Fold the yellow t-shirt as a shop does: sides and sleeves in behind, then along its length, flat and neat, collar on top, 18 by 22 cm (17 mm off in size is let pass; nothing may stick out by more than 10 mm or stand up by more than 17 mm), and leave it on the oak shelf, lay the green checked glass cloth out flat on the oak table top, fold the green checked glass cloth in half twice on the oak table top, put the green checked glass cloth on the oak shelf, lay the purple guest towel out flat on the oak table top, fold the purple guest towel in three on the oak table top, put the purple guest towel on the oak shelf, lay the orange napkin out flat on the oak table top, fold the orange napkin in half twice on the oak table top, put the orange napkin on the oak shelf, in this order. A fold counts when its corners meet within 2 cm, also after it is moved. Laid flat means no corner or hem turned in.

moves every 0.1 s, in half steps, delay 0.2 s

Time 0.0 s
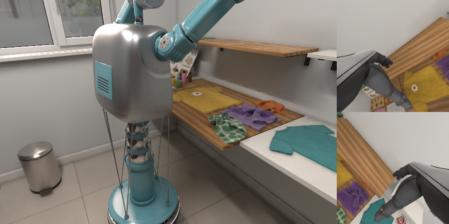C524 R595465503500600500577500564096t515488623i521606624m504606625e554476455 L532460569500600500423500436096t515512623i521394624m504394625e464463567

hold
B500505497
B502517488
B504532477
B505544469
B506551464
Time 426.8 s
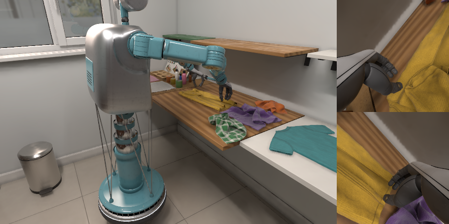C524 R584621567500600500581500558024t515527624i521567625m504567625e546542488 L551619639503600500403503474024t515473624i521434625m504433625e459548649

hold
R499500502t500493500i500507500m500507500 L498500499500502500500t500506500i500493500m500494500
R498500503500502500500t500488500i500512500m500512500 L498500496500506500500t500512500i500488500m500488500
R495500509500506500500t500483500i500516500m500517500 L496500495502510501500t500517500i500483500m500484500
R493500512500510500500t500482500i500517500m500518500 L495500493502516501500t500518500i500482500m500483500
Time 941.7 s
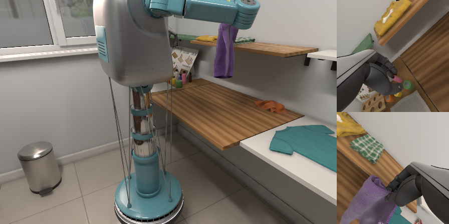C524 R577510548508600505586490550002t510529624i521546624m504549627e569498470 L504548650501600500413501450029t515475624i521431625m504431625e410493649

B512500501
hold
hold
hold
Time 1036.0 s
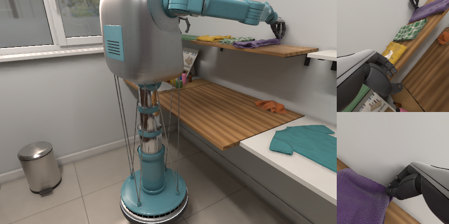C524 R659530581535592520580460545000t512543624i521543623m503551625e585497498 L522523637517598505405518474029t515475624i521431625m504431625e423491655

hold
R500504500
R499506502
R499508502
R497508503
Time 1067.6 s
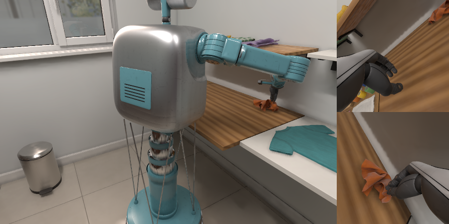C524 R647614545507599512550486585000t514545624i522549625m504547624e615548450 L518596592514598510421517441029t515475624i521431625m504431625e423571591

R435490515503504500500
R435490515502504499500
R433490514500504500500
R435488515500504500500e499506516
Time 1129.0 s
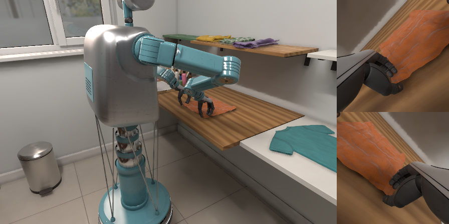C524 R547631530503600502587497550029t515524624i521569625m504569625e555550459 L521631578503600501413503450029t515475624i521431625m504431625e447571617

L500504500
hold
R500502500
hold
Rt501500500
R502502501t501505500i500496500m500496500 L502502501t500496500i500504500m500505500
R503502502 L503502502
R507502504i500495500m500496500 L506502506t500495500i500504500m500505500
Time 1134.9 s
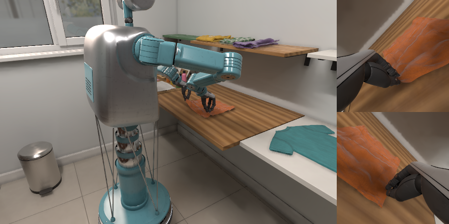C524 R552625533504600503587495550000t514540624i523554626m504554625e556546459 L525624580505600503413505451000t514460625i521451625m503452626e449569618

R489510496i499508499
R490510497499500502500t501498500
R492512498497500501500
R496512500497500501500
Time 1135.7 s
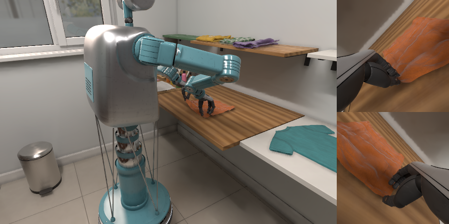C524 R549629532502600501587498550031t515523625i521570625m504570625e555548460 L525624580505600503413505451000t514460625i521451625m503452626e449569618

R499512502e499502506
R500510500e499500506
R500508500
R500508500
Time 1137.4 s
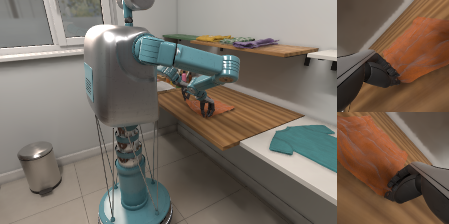C524 R550632532497600499587503550009t516535625i521561626m504558625e555549461 L525624580505600503413505451000t514460625i521451625m503452626e449568618

R501506498t499507500i500493500m500495500
Rt499507499i500493499m500495500
R501506498t500507499i500492498m500494500 L500500500
Rt501516494i499489496m500495497
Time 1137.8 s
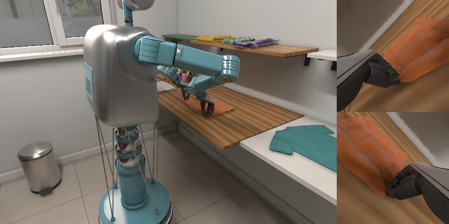C524 R550632533497600499587503550000t515540626i521554626m504552626e555549461 L525624580505600503413505451000t514460625i521451625m503452626e449568618

R503506499t503530486i497481491m501491494
Rt506542477i495472485m501487492
Rm501487493
hold
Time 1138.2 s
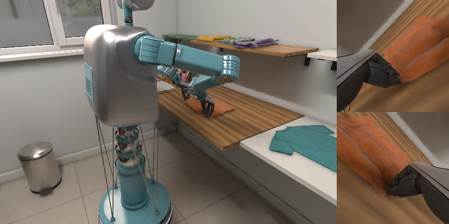C524 R550633533497600498587504550000t514545624i522550626m504548624e555549461 L525624580505600503413505451000t514460625i521451625m503452626e449568618

R498504499i495475486
Rt507537479
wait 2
R500502500
R500498500
R501490498502500497500
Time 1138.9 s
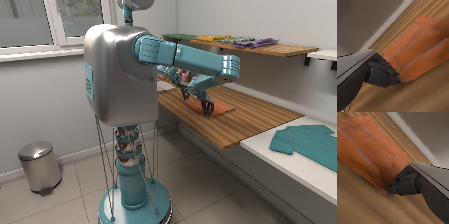C524 R550633533497600498587504550000t513548624i522548625m504547625e555549461 L525624580505600503413505451000t514460625i521451625m503452626e449568618

R503482499503500495500
R503476502504500493500
R503474502504500493500
R504476500504500493500e504484498
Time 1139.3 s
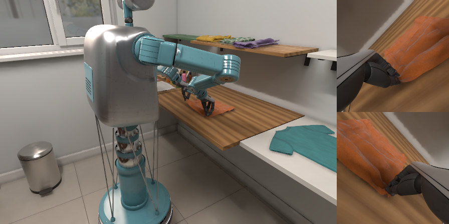C524 R551630533499600500587501550000t513549624i522548625m504547625e555548460 L525624580505600503413505451000t514460625i521451625m503452626e449568618

R504478500503500495500
R502486501502500497500
R500492500t502497501i499502501m500504501
R500496500501500498500t502495501i499503501
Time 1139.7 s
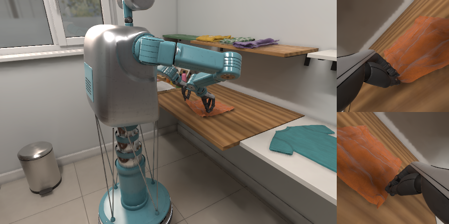C524 R552625533504600502587496550000t514549624i522548625m504547625e556546460 L525624580505600503413505451000t514460625i521451625m503452626e449568618

Ri499501500
Rt501497500
Rt501503498i499495498m499500500
Rt501505497i499494497m499500499
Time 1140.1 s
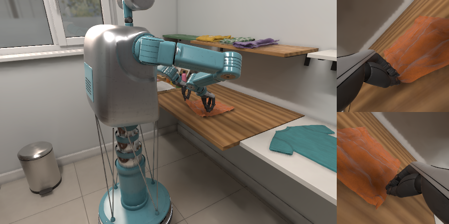C524 R552624533505600503587494550000t514545624i522552626m504549625e556545459 L525624580505600503413505451000t514460625i521451625m503452626e449568618

Rt501504498i499495498
Rt501500499i500498499m500502500
Rm500502501
Rt501499500i500498500
Rt500493501i501504501m499508502
R500502500t500481502i501516502m499514502
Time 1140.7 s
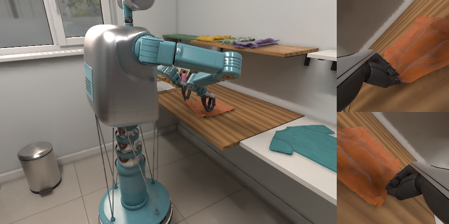C524 R552624533505600503587494550000t514546623i522552626m503549624e556545459 L525624580505600503413505451000t514460625i521451625m503452626e449568618

R498502499499500502500t500474501i501521501m499522502
R497502501498500503500t500479500i500521500m500516500
R497502501498500503500i499512498m501513500
R496504500498500503500i499506498
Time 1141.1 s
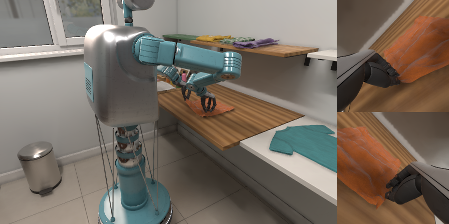C524 R551625533504600503587495550018t514530624i523563629m502563626e556546459 L525624580505600503413505451000t514460625i521451625m503452626e449568618

R495504497498500503500t501499500m501503500
R495504497498500503500i499500499
R497504498498500503500
R496506500498500503500t501501500m500499499
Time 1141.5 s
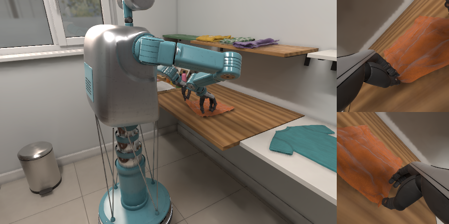C524 R551625533502600501587498550042t514518624i522575626m503575626e556545460 L525624580505600503413505451000t514460625i521451625m503452626e449568618

R496506500498500503500
R497506498
R498508499
R498510499
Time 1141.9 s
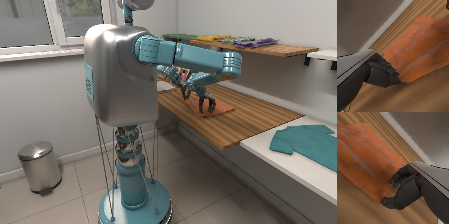C524 R550626532499600500587501550040t515519624i521574626m504574625e556546460 L525624580505600503413505451000t514460625i521451625m503452626e449568618

R498510499
R498510499
R498512499
R500512500499500502500
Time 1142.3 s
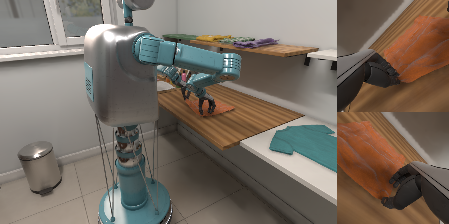C524 R549628532499600500587501550040t515519624i521574626m504574625e555547460 L525624580505600503413505451000t514460625i521451625m503452626e449568618

R500512500
R500512500
R500512500
R500510500
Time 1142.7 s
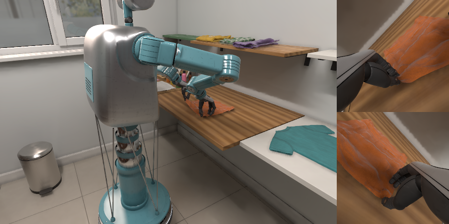C524 R549631532498600499587502550040t515519624i521574626m504574625e555549460 L525624580505600503413505451000t514460625i521451625m503452626e449568618

R500508500
hold
hold
R500506500500500500500t500502500i500497500m501498500
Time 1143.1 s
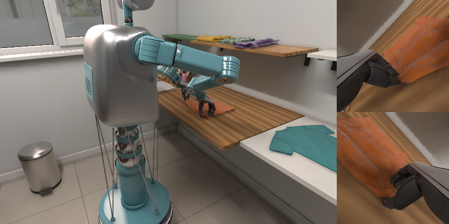C524 R549633532498600499587502550040t515519624i521574625m504574625e555550460 L525624580505600503413505451000t514460625i521451625m503452626e449568618

R500506500501500498500t500504500i500495500m500496500
Ri500495500m500496500
R499504497500500500500t500504500i500495500m500496500
Ri500495500m500496500
R500504500t500503500i500495500m500496500
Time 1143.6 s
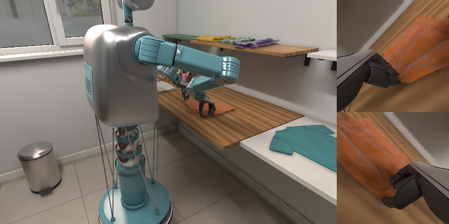C524 R549633533500600500587500550034t515522624i521570625m504571625e554550460 L525625580505600503413505451000t514460625i521451625m503452626e449568618

Rt500503500i500495500m500496500e500496507
R500504500t500503500i500495500m500496500
Rt500503500i500495500m500496500
R500506500t500503500i500494500m500496500
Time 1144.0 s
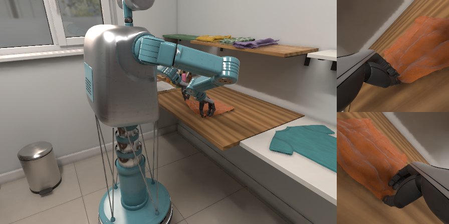C524 R550633533500600501587500550025t516525624i521565625m504566625e555550461 L525624580505600503413505451000t514460625i521451625m503452626e449568618

Rt500504500i500494500m500496500
R500506500i500494499m500496500
Rt499504500i500494499m500496500
Rt499504500i500494500m500496500
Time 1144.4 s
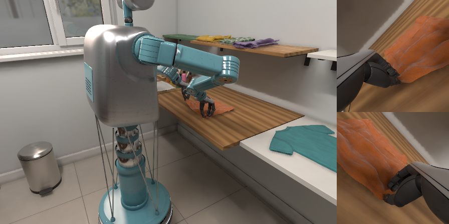C524 R550633533500600501587499550017t516528624i521560626m504561625e555550461 L525624580505600503413505451000t514460625i521451625m503452626e449568618

R499504497t500504500m500496500
Rt500505500i500495500m500496500
Rt500505500i500494499m500495500
R498506499498500499500t500505500i500494498m500495500
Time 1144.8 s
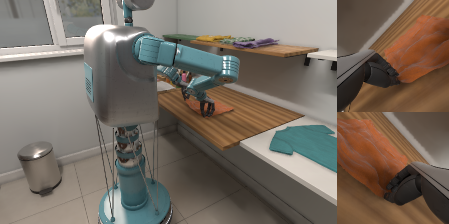C524 R550633533500600501587500550007t515532624i521554626m504556625e555550461 L525624580505600503413505451000t514460625i521451625m503452626e449568618

Rt500506500m500495500
Rt500506500i500497499m500495500
Rt500507500
Rt500508500
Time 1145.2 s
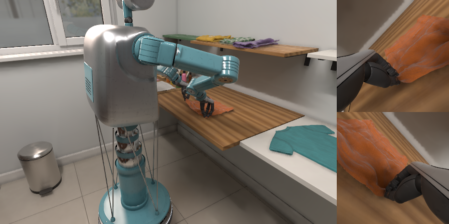C524 R550633533500600500587500550000t515536625i521548624m504550625e555550461 L525624580505600503413505451000t514460625i521451625m503452626e449568618

Rt500509499
Rt501511496i499496498m500497498
Rt503525489i498486494m501492496
Rt505538481i496477488m502488493
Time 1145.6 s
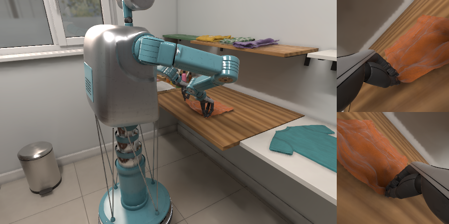C524 R550632533500600500587500550000t514539626i522549625m504547626e555549461 L525624580505600503413505451000t514460625i521451625m503452626e449568618

Rt507541479i497473485m502488493
hold
Rt507538479
Ri496475486
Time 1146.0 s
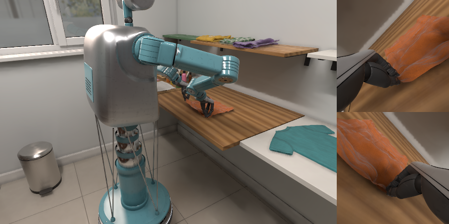C524 R550633533500600500587500550000t513545624i521547625m503545624e555550461 L525624580505600503413505451000t514460625i521451625m503452626e449568618

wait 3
R501502498
R503498499
R503492499501500498500
R503484499502500497500
R503476502502500497500m502489493
R503472502504500498500
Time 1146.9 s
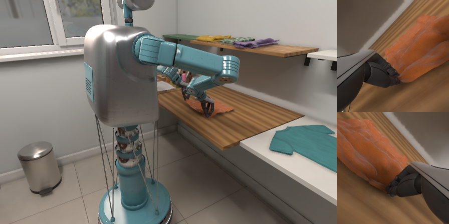C524 R550632533501600500587499550000t513546624i521547624m503545625e555549461 L525625580505600503413505451000t514460625i521451625m503452626e449568618

R504474500502500497500
R504478500502500497500
R502486501
R500492500501500498500
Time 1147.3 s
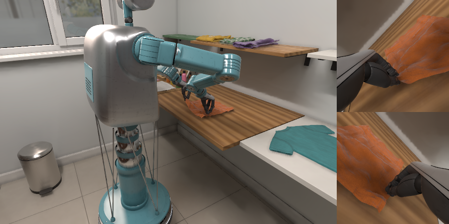C524 R551627533503600502587496550000t513546624i522547624m504545625e555547460 L525624580505600503413505451000t514460625i521451625m503452626e449568618

Rt502497500i500504501m500505501
hold
Ri499501500
Rt501506497i499495498m500500499
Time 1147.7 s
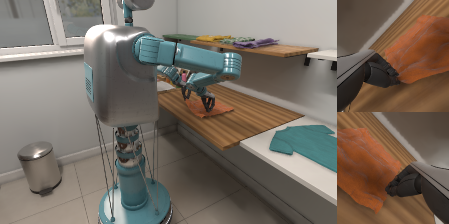C524 R552624533505600503587495550000t514546624i522549625m504546625e556546459 L525624580505600503413505451000t514460625i521451625m503452626e449568618

Rt501510496i499492497m500499499
Rt501505498i500495498m499500500
Rt500501499i500498499m500502501
Rm500502501
hold
R499500502t500501499
R497500501t500495500i500505501m499507501e501494507 L500498500
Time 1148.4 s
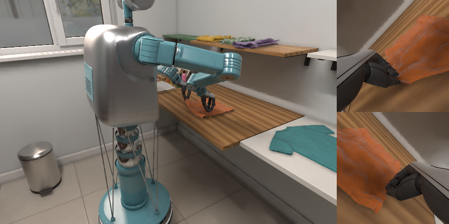C524 R552624533505600503587495550000t514544623i522551626m504549625e556546459 L525624580505600503413505451000t514460625i521451625m503452626e449568618

R495500501501500498500t500484501i501515502m499517502 L502496501500502500500
R489500503502500497500t500478501i502520501m499520501 L504492500500504500500
R482502503502500497500i500517500m500515500 L505488499500506500500
R476502505503500495500t500490500i499509499m501508499 L507484499500508500500
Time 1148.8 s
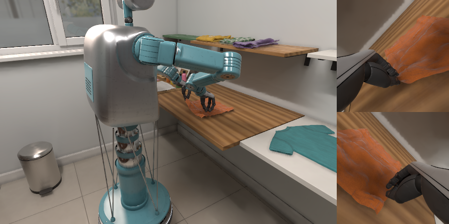C524 R551624534506600503587494550010t514535624i523560627m503560626e556546460 L525624580505600502413505451000t514460625i521451625m503452626e449568618

R474500506503500495500t501497500i498503499 L507482499500510500500
R471500506503500495500i499500499 L507482499500510500500
R473502507504500493500 L509482500500510500500i496526485e504482509
R471502506504500493500t501501500i499499500 L510482499500510500500e504482509
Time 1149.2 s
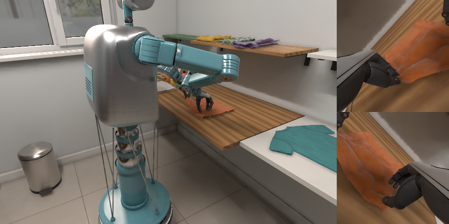C524 R546625535509599505586489549035t514521624i522572626m504572625e555548462 L526620580505600502410505457000t514460625i521451625m503452626e449566619

R473500507504500493500 L508482498500510500500e505484507
R473500507503500495500 L507482499500510500500
R474502506503500495500 L509482500500510500500
R476500505503500495500 L507484499500508500500m502514492
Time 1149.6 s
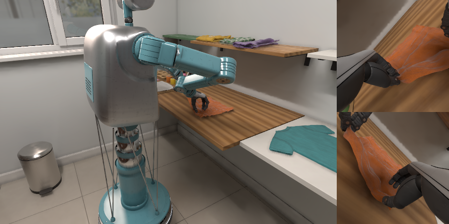C524 R540625536514599508586484549034t515522624i521571626m504572625e553552466 L528617580505600502407505464000t514460625i522451625m503452626e450563621

R479500504503500495500 L505488499500506500500
R486502504 L503492499
R493502501 L502496501500502500500
R498500499 L502498501
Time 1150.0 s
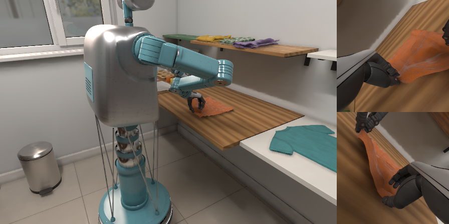C524 R535625537518598510585479549034t515522624i521571626m504572625e552555470 L530614580505600502405505469000t514460625i522451625m504452626e450561622

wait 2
Rt500499500i500501500
R501500503501500498500t500494500i500506500m500506500e501496507
R500502504t500488500i500512500m500512500
R499502506501500498500t500487500i500513500m500513500
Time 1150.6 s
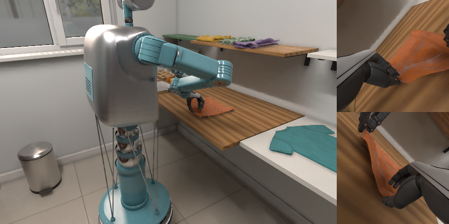C524 R535625537518598510585479549034t515522624i521571626m504572625e551556470 L530613580505600502405505469000t514460625i522451625m504452626e450560622

R499504511502500497500
R497504514503500495500
R497506514503500495500
R498506515503500495500
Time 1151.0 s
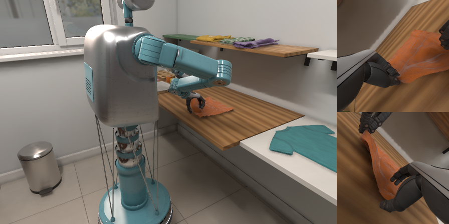C524 R535625539520597511584477548060t515510624i521585626m504585625e551556472 L530613580505600502405505469000t514460625i522451625m504452626e451560622

R497506517503500495500
R499506518503500495500
R497504517503500495500
R498504515504500493500
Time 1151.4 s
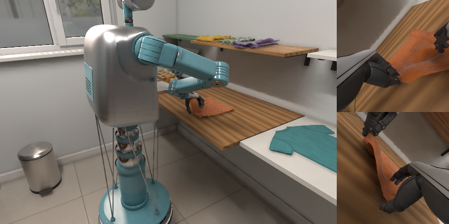C524 R534627542524596513584473548063t515508624i521586626m504586625e549558476 L530613580505600502405505469000t514460625i522451625m504452626e451560622

R498506515504500493500
R500506516503500495500
R504504516502500497500
R512502516e495510497
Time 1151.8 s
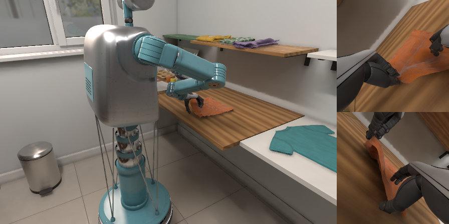C524 R534628546528595516582468547063t515508624i521586626m504586625e547560479 L530613580505600502405505469000t514460625i522451625m504452626e451560622

R517502514e497510489
R521502512
R523500513
R523500513501500498500
